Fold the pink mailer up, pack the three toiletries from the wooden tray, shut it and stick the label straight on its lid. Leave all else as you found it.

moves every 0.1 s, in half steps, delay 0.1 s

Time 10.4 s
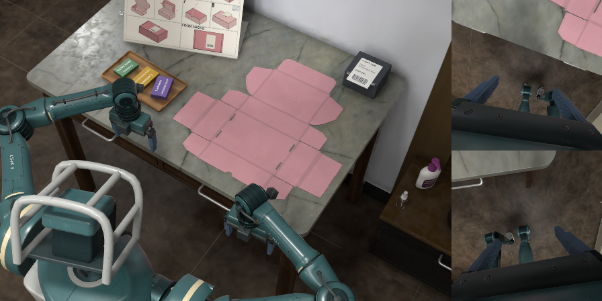C555 R506867432500600501589501453110e549824371 L426861509501600501588500453110e353816492

hold
R500494500 L500496500
R500482500e500482500 L500482500e500482500
R500466500e500466500 L500466500e500464500
R500454500e500456500 L500452500e500454500
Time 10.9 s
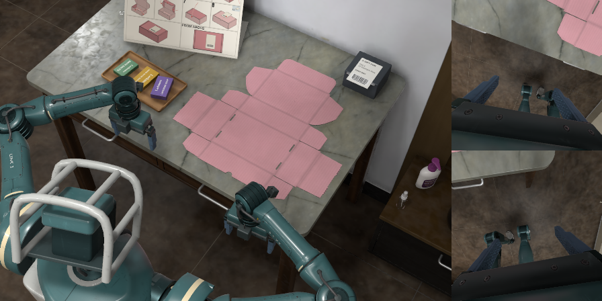C555 R506864432500600501588501453110e549822371 L426858510501600501588500453110e353814492

R500446500e501452502 L500446500e502454499
R500454500e501458502 L500456500e502460499
R500466500e500466500 L500466500e500466500
R500466500e500466500 L500466500e500466500
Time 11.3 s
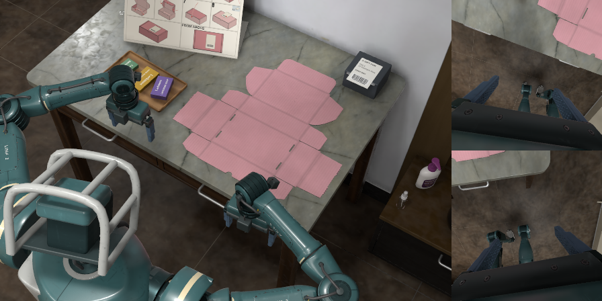C555 R506854432500600501589501453110e549813372 L426848509501600501588500453110e353805491

R500466500e500464500 L500464500e500464500
R500466500e500464500 L500464500e500464500
R500474500e500468500 L500474500e498466501
R500486500e500478500 L500488500e498480501
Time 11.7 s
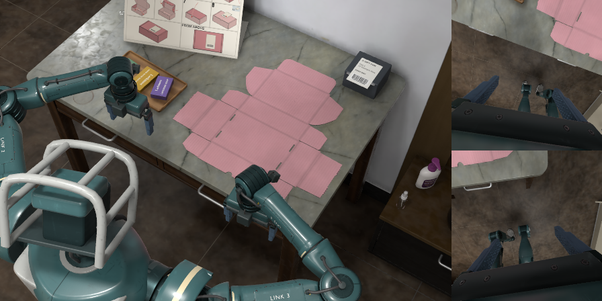C555 R506847432500600501589501453110e549805372 L426840510501600501588500453110e353797491

hold
hold
hold
hold
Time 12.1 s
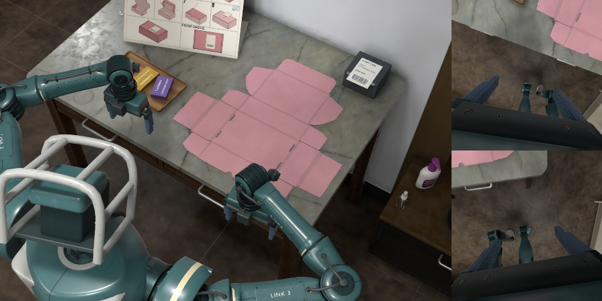C555 R506846432500600501589500453110e549802372 L426840509501600501588500453110e352795492

R522534514501500502491 L490540487499500498491
R545568530502500504482 L482582475498500496482
R555582534502500504500 L476600471497500497500
R555580534502500504486 L478596471497500497485
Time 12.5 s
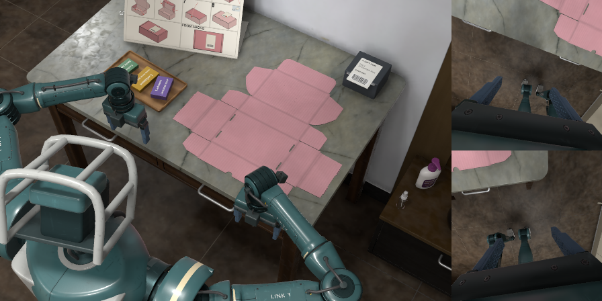C555 R512855436498600501588502453093e550806370 L423851506502600500588498453093e349799491

R553580533502500504500 L477596469e471536489
R550576532 L478590471498500496500e475530489
R533548520503500501500 L485556482e483518492
R512516508 L495518494
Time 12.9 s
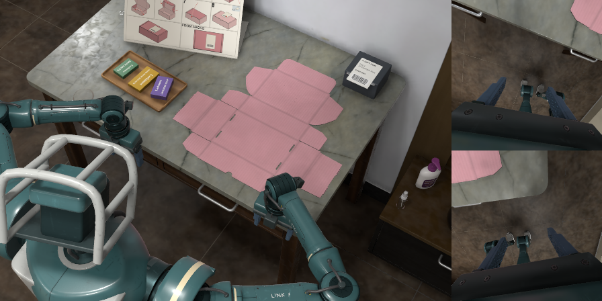C555 R523871443495600502588505453083e549812371 L419871500504600498588495453082e343807489

hold
L500500500
hold
B506500499
B516501497
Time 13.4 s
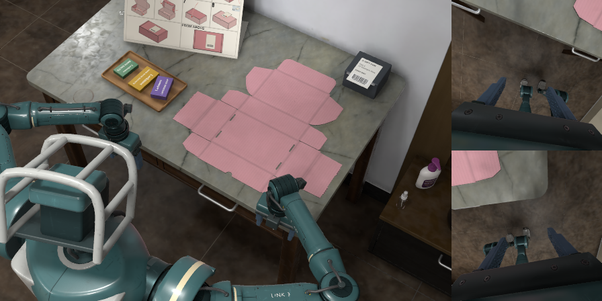C555 R523872443495600503588505453083e549812371 L418872499505600498588495453082e342808488

B528502495
B539503493
B549504491
B556504490
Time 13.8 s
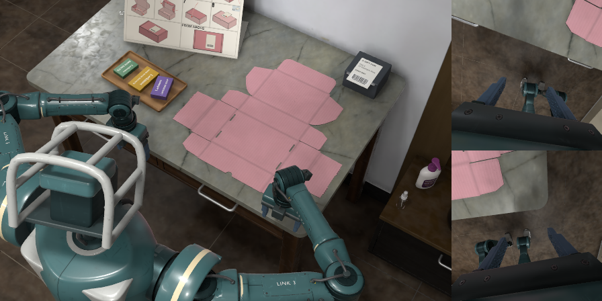C555 R528872452496600503588505452083e553812379 L424872509505600498588495452082e348808499

B561504489
B564504488
B565505487
B564505488
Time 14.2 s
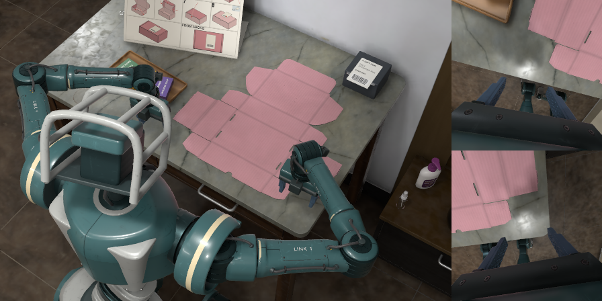C555 R542872472496600503586505449083e564812398 L440872533505600498586495449082e363808525

B561504489
B556503490
R499500498 B548503491
B539503492
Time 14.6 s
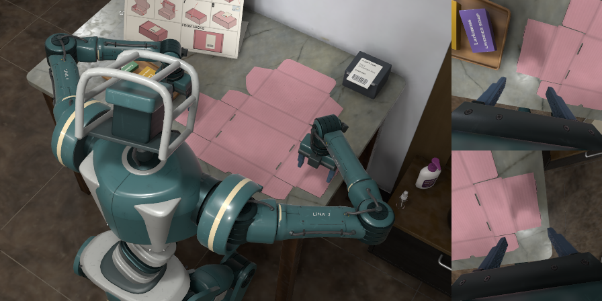C555 R554872490496600503584505447083e576812417 L454872554504600497584495446082e379808551

B528502494
B517501497
hold
hold
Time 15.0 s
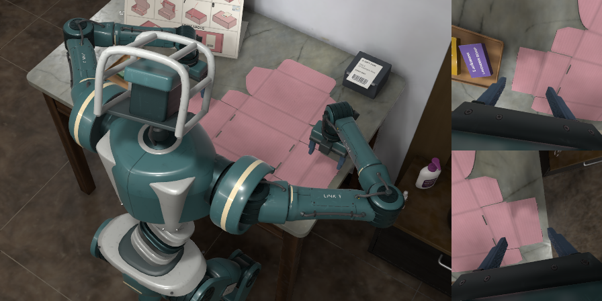C555 R563872502496600503583505445083e582812426 L465872568504600497583495445082e387808564

R499506498 L499506498 B500500500
R500540500 L502540499
R500576500 L504578500
R497584499 L502588499
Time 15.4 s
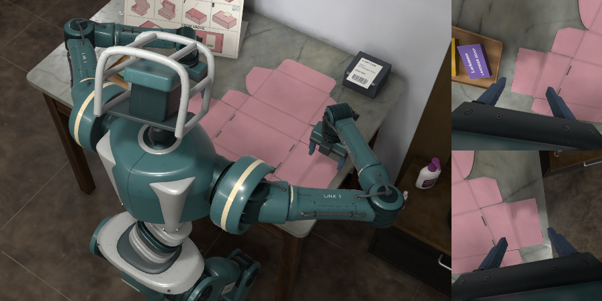C555 R563875502496600503583505445083e582813427 L465875567505600497583495445082e388809564

R498572496 L501576497
R499556498 L501558497
R498538501 L502538499
R494518505 L506518495
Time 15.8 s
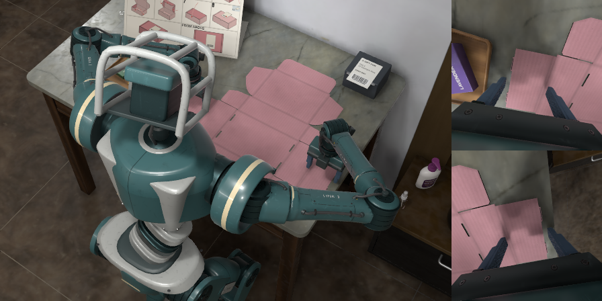C555 R563891501496600503583505445083e581819428 L466892567504600497583495445082e390816564

R488508508 L512508492
R486516508501500502500 L511512495
R487524506502500504495 L505520498500502500496e510502502
R489526505 L505520498
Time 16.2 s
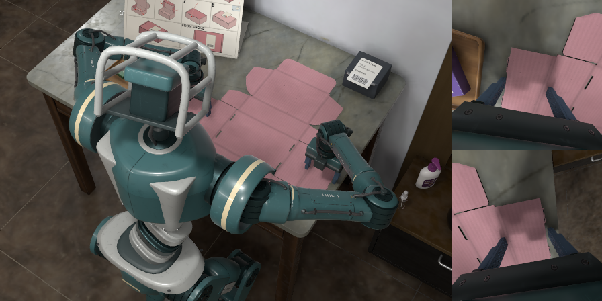C555 R562893502497600503583504444084e581820430 L467894566504600498583495445083e392818565

L507520497
R489526505
L509520496498502501496
L508514494505502511500
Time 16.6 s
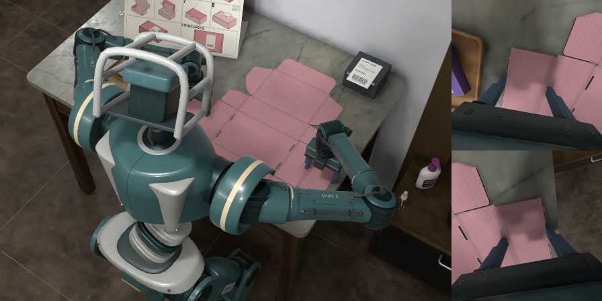C555 R562893502498600503583504444080e581820430 L467894566504600498583496445081e393817565

L508508494515502524500
L510504493519502533500
L512504492519502533504
L512504492519502533500
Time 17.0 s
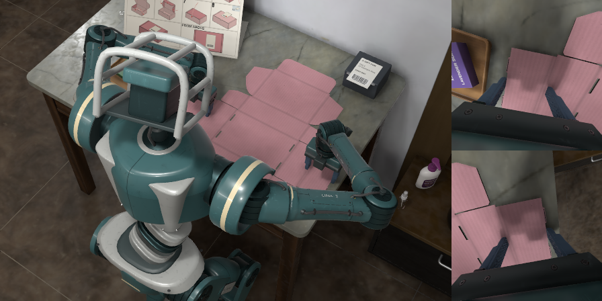C555 R562893502497600503583504444079e581820430 L467892566487599510582516445080e401816566

L514504492519502533490
L514504492519502531500
R489526505499500503500 L518506487518502529500
R489520505491500491500 L520506486518502529500e582502487
